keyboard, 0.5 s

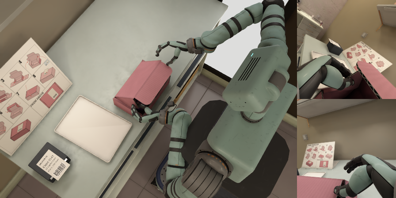R 88 1141 677, -62 55 -56, -74 -19 64, 46, tips 12 10 104, 17 69 106, 4 69 105. L -32 1217 489, -68 9 72, 72 -9 69, 1, tips 12 -31 105, 18 -43 105, 6 -45 106. Base. Camera 2162, 2 92 39, 100 -2 0

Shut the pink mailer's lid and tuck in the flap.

R> a37 f1 s67 i3 q21 l5 L> d9 r1 s9 k1 e1 j1 z18 thumb 0 7 0 index 0 -13 0 middle -1 -10 0
